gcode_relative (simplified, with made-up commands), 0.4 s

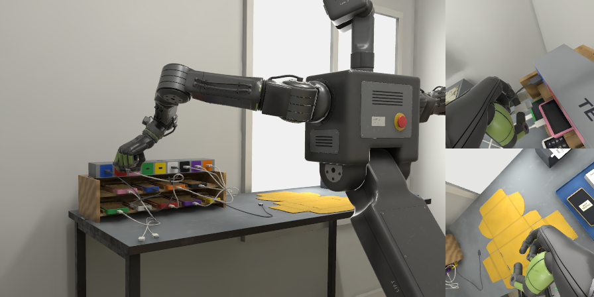R 472 -419 265, -4 91 -42, 55 -33 -77, 8, tips 17 30 107, 18 64 108, 6 44 74, -10 40 66, -21 39 59. L 536 509 152, 16 7 -98, 11 -99 -5, 2, tips 18 -34 106, 18 -58 108, 6 -45 63, -10 -43 56, -22 -41 51. Base. Camera -830 939 303, 86 -50 -5, -50 -87 1

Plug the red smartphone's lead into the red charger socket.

T1 G91 G1 X-0.3 Y-0.5 Z0.0 A0.0 B0.0 C0.0 S8.5
T2 G91 G1 X14.8 Y1.5 Z-3.5 A0.0 B0.0 C0.0 S0.0
T2 M100 (thumb) -0.2 1.1 1.7
